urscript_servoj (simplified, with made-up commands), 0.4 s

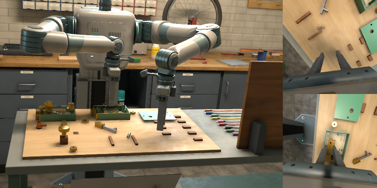R joints 91 17 -94 128 -92 86 20, 408 -7 949, 0 0 -100, 100 1 0, 25. L joints 98 25 -106 82 -81 79 -58, 692 146 950, 0 0 -100, -92 39 0, 52. Torso joints 713. Base. Camera 2021 -291 1481, -93 24 -28, 23 97 7
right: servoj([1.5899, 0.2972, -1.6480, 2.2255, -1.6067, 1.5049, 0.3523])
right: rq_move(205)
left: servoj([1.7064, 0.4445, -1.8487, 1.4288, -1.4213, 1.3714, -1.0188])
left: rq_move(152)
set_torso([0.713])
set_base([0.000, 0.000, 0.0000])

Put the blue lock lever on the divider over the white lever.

right: servoj([1.5784, 0.2902, -1.6582, 2.2243, -1.6232, 1.5020, 0.3642])
right: rq_move(225)
set_base([0.000, 0.000, -0.0001])
